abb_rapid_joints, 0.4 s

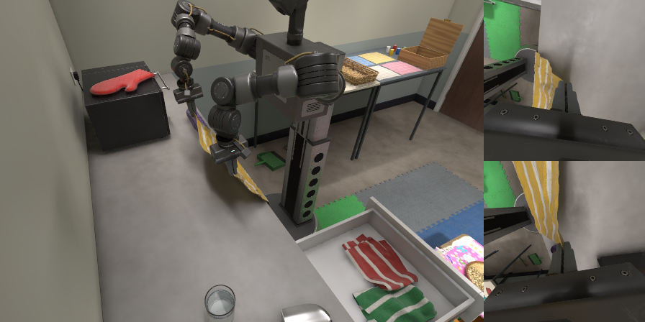R joints 117 11 -111 100 -68 30 90, 486 -80 1118, -11 3 -99, 99 -1 -11, 2. L joints 128 40 -132 105 -70 30 57, 491 346 1119, -11 -3 -99, 99 -2 -11, 2. Torso joints 808. Camera 780 1005 1739, -34 -70 -63, -90 44 0
T_ROB_R: MoveAbsJ [117.2,11.2,-111.0,100.1,-68.1,30.0,89.8], vmax, fine, tool0;
T_ROB_R: g_MoveTo 1.9;
T_ROB_L: MoveAbsJ [128.0,39.6,-132.2,104.6,-69.8,30.0,57.1], vmax, fine, tool0;
T_ROB_L: g_MoveTo 1.9;
Set_torso [808.3];

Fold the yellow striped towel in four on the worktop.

T_ROB_R: MoveAbsJ [114.6,6.9,-117.3,86.1,-66.6,31.7,79.6], vmax, fine, tool0;
T_ROB_R: g_MoveTo 0.0;
T_ROB_L: MoveAbsJ [120.7,34.7,-131.2,90.6,-69.5,30.0,49.9], vmax, fine, tool0;
T_ROB_L: g_MoveTo 2.2;
Set_torso [807.4];
